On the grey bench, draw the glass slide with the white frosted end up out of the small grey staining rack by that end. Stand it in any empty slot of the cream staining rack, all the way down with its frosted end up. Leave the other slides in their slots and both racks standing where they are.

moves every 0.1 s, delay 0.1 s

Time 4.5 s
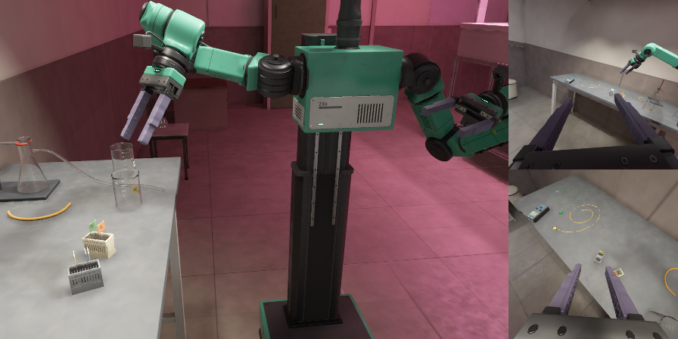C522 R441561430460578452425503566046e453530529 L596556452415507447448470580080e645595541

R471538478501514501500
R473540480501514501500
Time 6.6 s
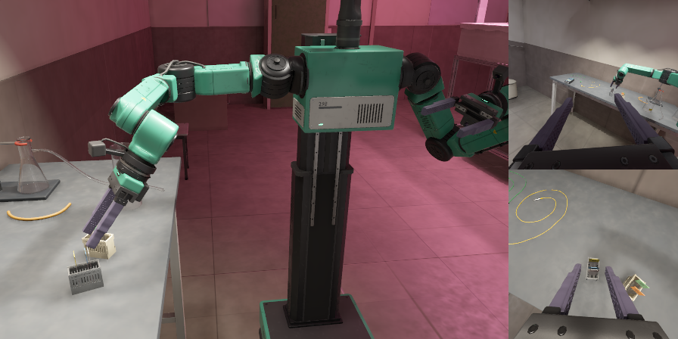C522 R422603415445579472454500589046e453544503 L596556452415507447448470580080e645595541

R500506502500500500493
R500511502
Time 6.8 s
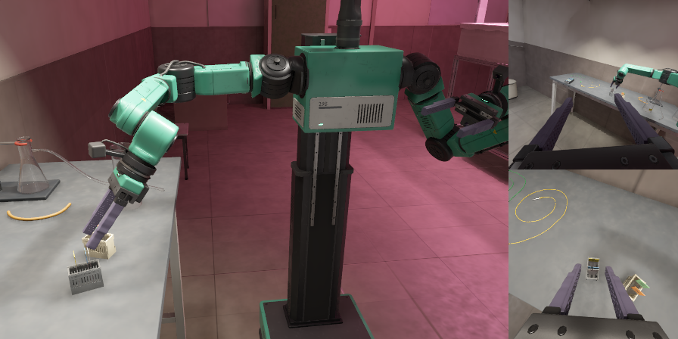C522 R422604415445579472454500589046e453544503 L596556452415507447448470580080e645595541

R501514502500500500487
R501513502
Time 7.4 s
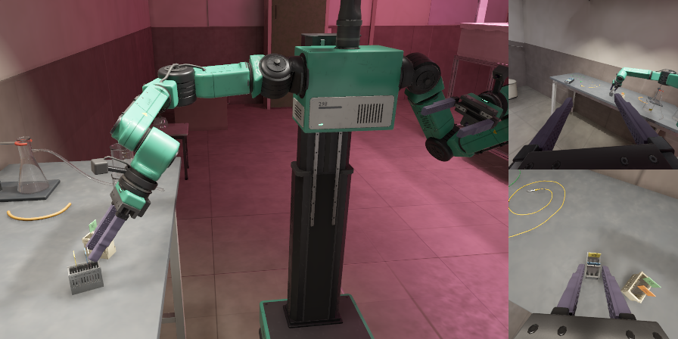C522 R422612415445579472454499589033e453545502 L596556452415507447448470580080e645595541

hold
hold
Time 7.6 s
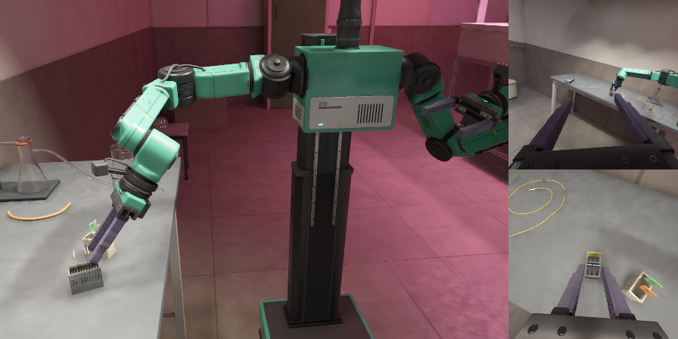C522 R422612415445579472454499589033e453546502 L596556452415507447448470580080e645595541

hold
R500498501499500500497
hold
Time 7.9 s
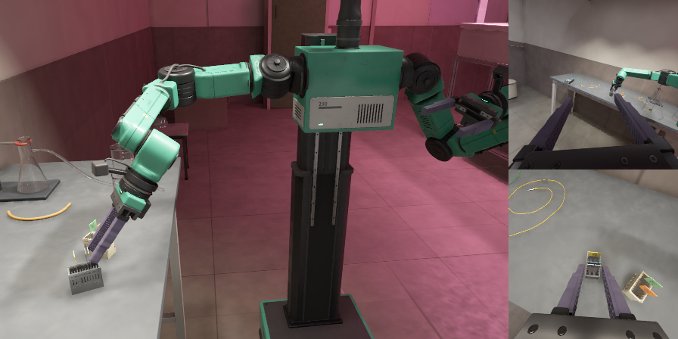C522 R422612415445579472454500589033e453546502 L596556452415507447448470580080e645595541

R500499501500500500500
hold
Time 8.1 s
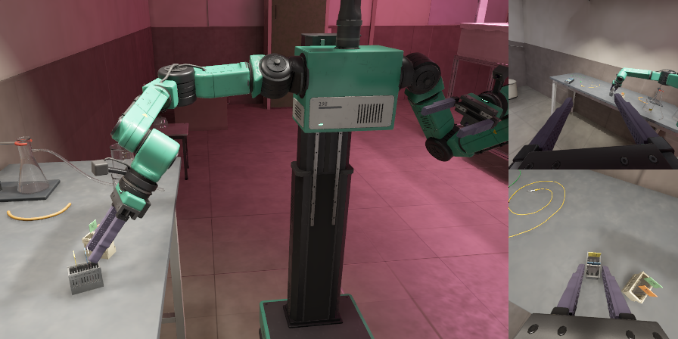C522 R422612415445579472454500589030e453545502 L596556452415507447448470580080e645595541

R501499501500500500497
hold
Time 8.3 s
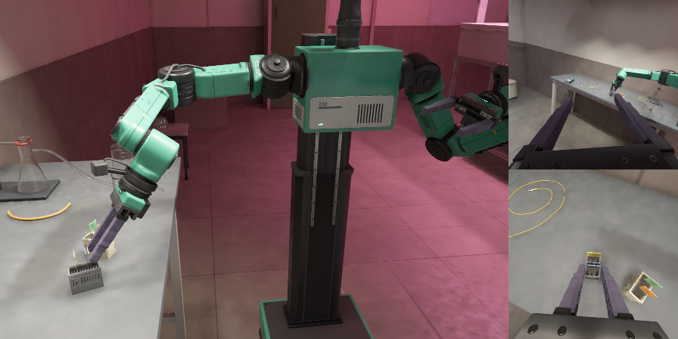C522 R422612415445579472454500589027e453546502 L596556452415507447448470580080e645595541

R501499502500500500497
hold
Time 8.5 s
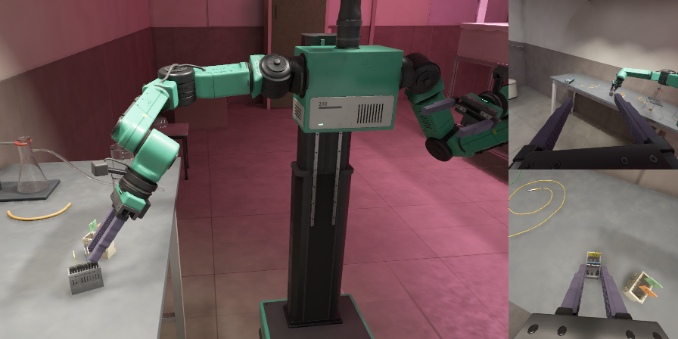C522 R422612415445579472454500589025e453546502 L596556452415507447448470580080e645595541

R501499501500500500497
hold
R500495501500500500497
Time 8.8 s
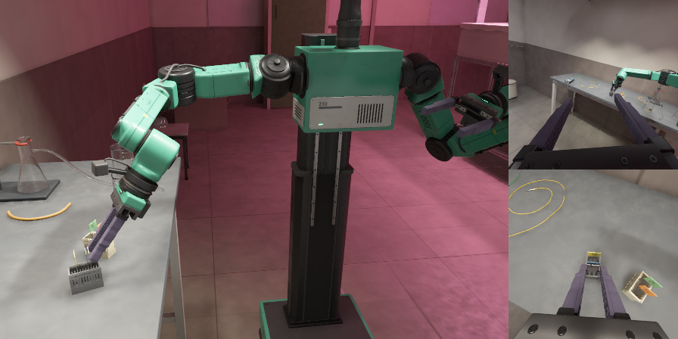C522 R422612415445579472454500589025e453546502 L596556452415507447448470580080e645595541

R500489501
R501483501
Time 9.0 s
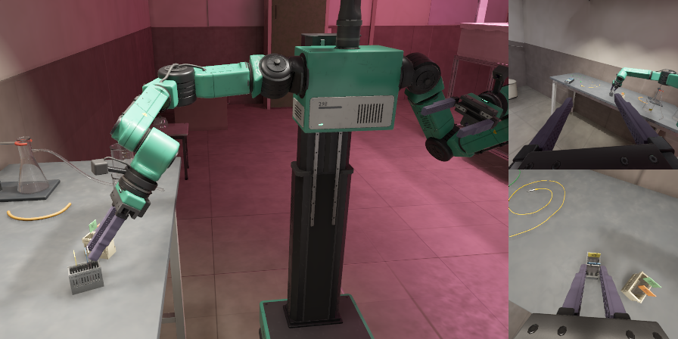C522 R421611415445579472454500589024e453545502 L596556452415507447448470580080e645595541

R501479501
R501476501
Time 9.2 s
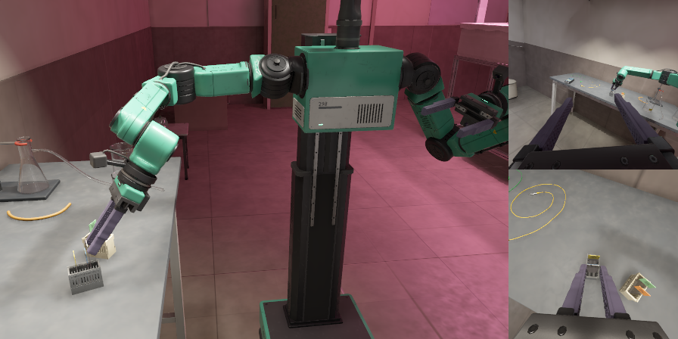C522 R422607415445579472454500589025e453545502 L596556452415507447448470580080e645595541

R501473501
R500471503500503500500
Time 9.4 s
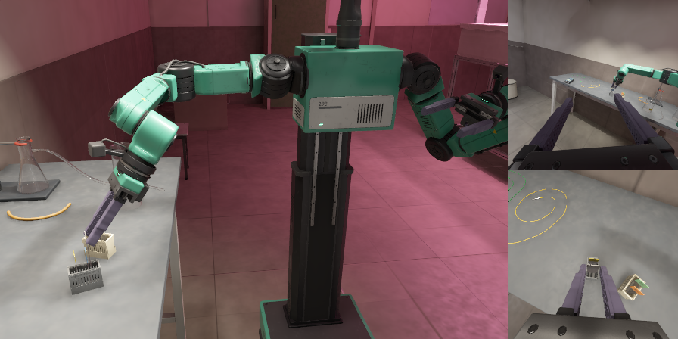C522 R422601415445579472454500589025e452543504 L596556452415507447448470580080e645595541

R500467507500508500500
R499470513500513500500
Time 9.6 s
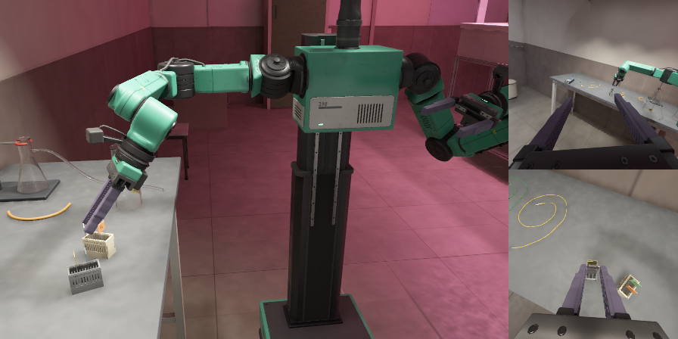C522 R421596416445579474457500590025e452542504 L596556452415507447448470580080e645595541

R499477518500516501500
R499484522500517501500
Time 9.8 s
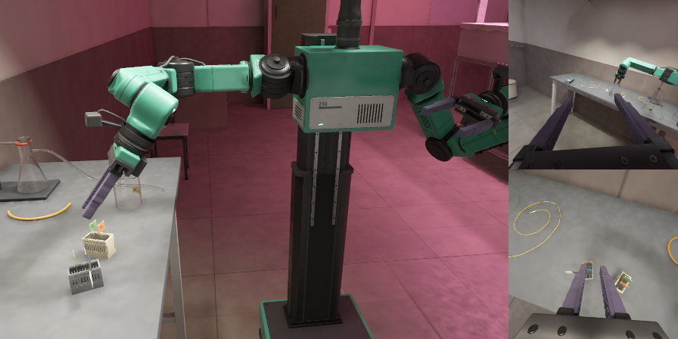C522 R421589419442579479467500594022e452542504 L596556452415507447448470580080e645595541

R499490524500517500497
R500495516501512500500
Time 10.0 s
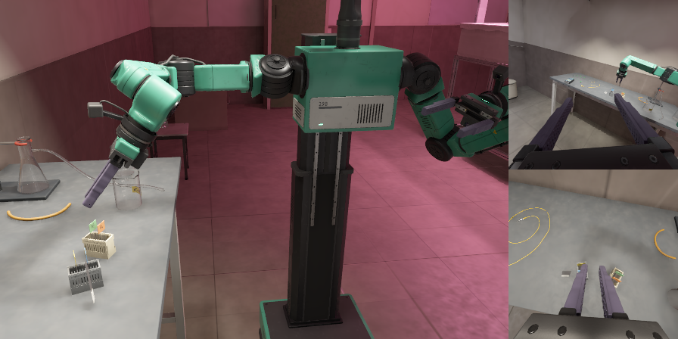C522 R421587423440579486479501598022e452542504 L596556452415507447448470580080e645595541

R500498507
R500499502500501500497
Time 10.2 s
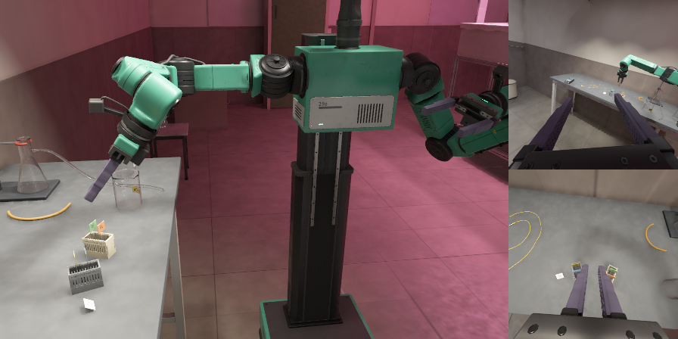C522 R421586426439579491486500599019e452542504 L596556452415507447448470580080e645595541

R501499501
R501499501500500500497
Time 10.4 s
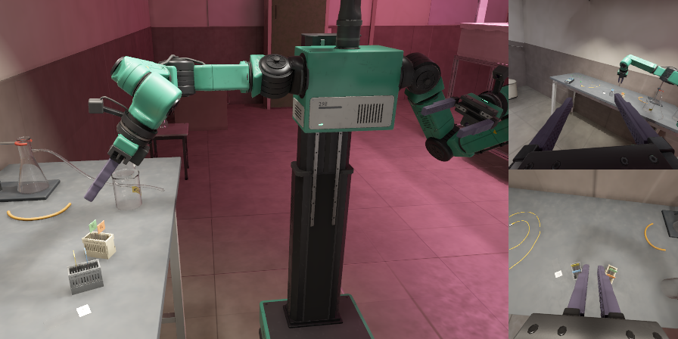C522 R421586426439579491486500599016e452542504 L596556452415507447448470580080e645595541

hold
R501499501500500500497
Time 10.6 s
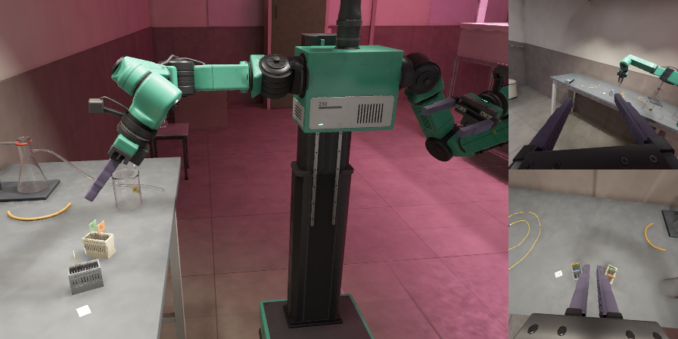C522 R421586426439579491486500599013e452542504 L596556452415507447448470580080e645595541

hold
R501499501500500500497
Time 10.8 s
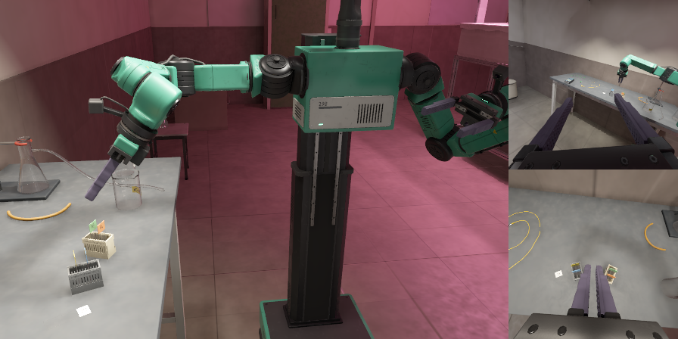C522 R421586426439579492486500599009e452542503 L596556452415507447448470580080e645595541

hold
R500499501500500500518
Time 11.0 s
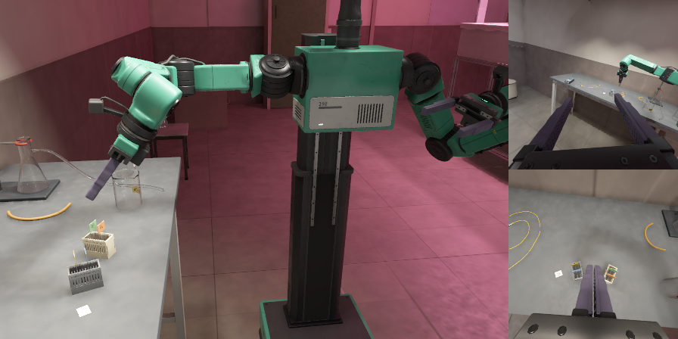C522 R421586426439579492486500599002e452542503 L596556452415507447448470580080e645595541

R500500496500498501500
R501501488499496501534
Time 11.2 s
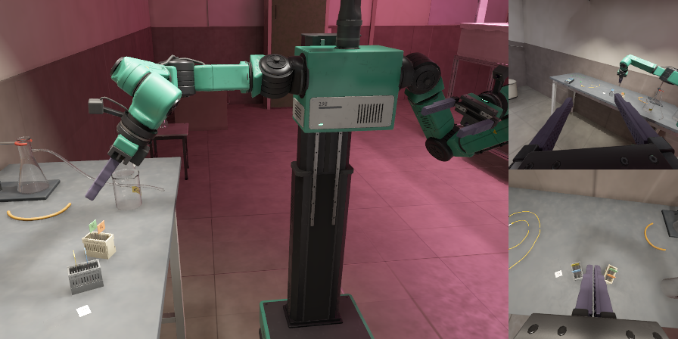C522 R421586426439579491486500599005e452542503 L596556452415507447448470580080e645595541

R502504476499493502500
R502508464499489503500
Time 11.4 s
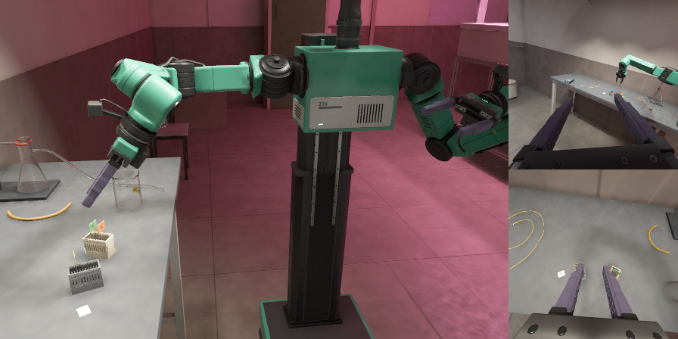C522 R421587422439578489482500598036e453543502 L596556452415507447448470580080e645595541

R502513458498487503500
R502518457498486504500
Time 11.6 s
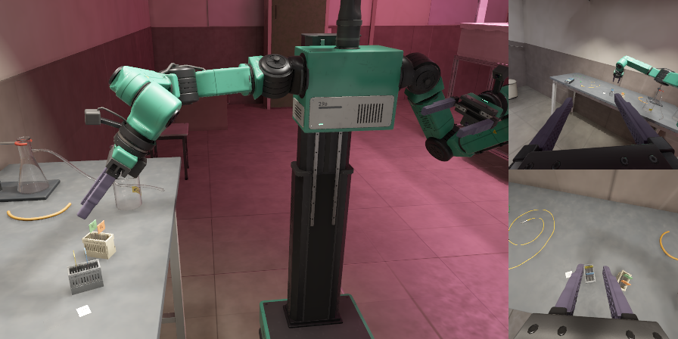C522 R421589413439577483473500596036e454546497 L596556452415507447448470580080e645595541

R502525462498485504500
R502533469498485504500
